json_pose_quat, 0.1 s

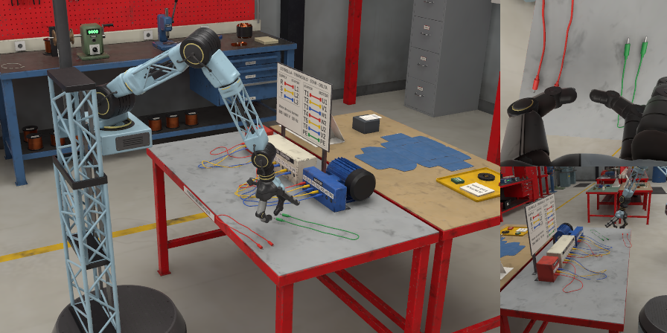R 526 -476 88, 18 4 -98, 93 33 19, 20, tips 0 -23 158, 30 125 157, 0 20 160, -30 118 163. Camera -655 -2411 1222, 45 81 -38, 87 -49 0
{"arm": {"position": [0.526, -0.476, 0.088], "rotation": [0.065, 0.575, 0.813, 0.068], "gripper": 0.020, "thumb": [0.000, -0.023, 0.158], "index": [0.030, 0.125, 0.157], "middle": [0.000, 0.020, 0.160], "ring": [-0.030, 0.118, 0.163]}}

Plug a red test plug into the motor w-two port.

{"arm": {"position": [0.472, -0.502, 0.084], "rotation": [0.051, 0.668, 0.740, 0.054], "ring": [-0.030, 0.126, 0.156]}}
